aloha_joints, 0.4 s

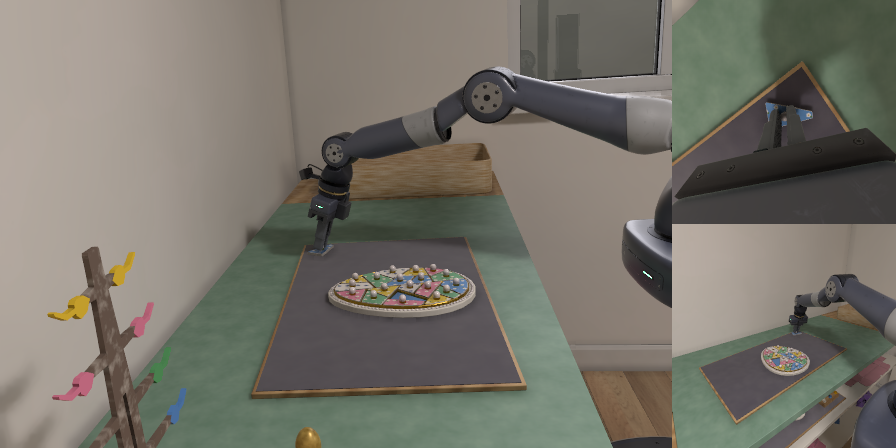R joints 21 82 21 1 59 -1, 761 -260 33, 29 -10 -95, -33 -94 0, 11. Torso joints 478. Base. Camera 582 1128 484, 10 -95 -28, -99 -8 -8
[0.358, 1.436, 0.366, 0.011, 1.025, -0.021, 0.10, 0.478, 0.000, 0.000, 0.000]

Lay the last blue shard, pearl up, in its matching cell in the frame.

[0.336, 1.341, 0.488, -0.022, 0.997, 0.080, 0.00, 0.478, 0.000, 0.000, 0.000]
